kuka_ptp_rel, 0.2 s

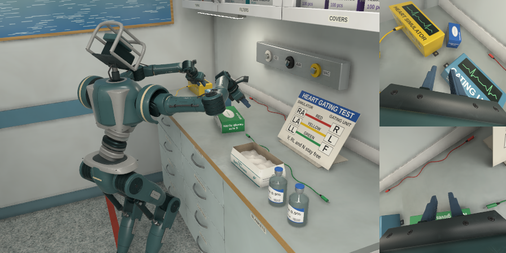R joints 16 99 -7 118 -114 72 81, 452 -487 132, 57 -33 -75, -69 -69 -22, 28. L joints 97 -5 -91 53 -124 73 68, 676 -54 126, 71 4 -71, 7 -100 1, 31. Torso joints 320. Base. Camera -1058 -1242 722, 74 55 -39, 58 -81 -6

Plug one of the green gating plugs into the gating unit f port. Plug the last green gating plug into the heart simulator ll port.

R: PTP_REL {A1 0.44, A2 0.21, A3 -0.53, A4 0.06, A5 0.11, A6 -0.20, A7 0.07}
L: PTP_REL {A1 0.04, A2 0.03, A3 0.00, A4 0.15, A5 -0.02, A6 0.07, A7 0.09}
SET_base({forward -21.6, left -34.1, turn_left -0.81})
